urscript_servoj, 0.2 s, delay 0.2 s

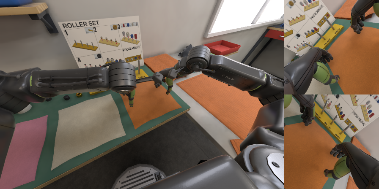R joints 78 71 -64 125 -103 73 -148, 431 -239 41, -1 0 -100, 92 39 -1, 55, tips 15 12 125, 21 82 125, 4 82 125, -12 83 122, -28 85 109. L joints 98 10 -85 112 63 -97 95, 407 -63 46, 0 0 -100, -100 10 0, 55, tips 15 -12 125, 21 -82 125, 4 -82 125, -12 -83 122, -27 -85 109. Torso joints 268. Base. Head -17 46. Camera 98 -25 390, 66 -21 -72, -30 -96 0
servoj([1.3665, 1.2319, -1.1133, 2.1880, -1.8020, 1.2754, -2.5780]) # right
rq_move(110) # right
set_thumb([0.015, 0.012, 0.125]) # right
set_index([0.021, 0.082, 0.125]) # right
set_middle([0.004, 0.082, 0.125]) # right
set_ring([-0.012, 0.083, 0.122]) # right
set_little([-0.028, 0.085, 0.109]) # right
servoj([1.7130, 0.1666, -1.4836, 1.9628, 1.0950, -1.6910, 1.6530]) # left
rq_move(109) # left
set_thumb([0.015, -0.012, 0.125]) # left
set_index([0.021, -0.082, 0.125]) # left
set_middle([0.004, -0.082, 0.125]) # left
set_ring([-0.012, -0.083, 0.122]) # left
set_little([-0.027, -0.085, 0.109]) # left
set_torso([0.268])
set_base([0.000, 0.000, 0.0000])
set_head([-0.2999, 0.8003])

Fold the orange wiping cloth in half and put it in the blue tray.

servoj([1.3622, 1.2334, -1.1149, 2.1834, -1.8044, 1.2699, -2.5832]) # right
rq_move(108) # right
servoj([1.7084, 0.1698, -1.4876, 1.9666, 1.0896, -1.6890, 1.6551]) # left
rq_move(107) # left
set_thumb([0.015, -0.011, 0.125]) # left
